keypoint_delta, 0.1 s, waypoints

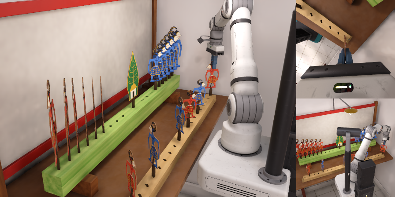R 357 458 1591, 0 100 0, -27 0 96, 2. Base. Camera 1468, 0 38 93, 100 0 0

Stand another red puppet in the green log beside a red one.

R501485500497500504499500496
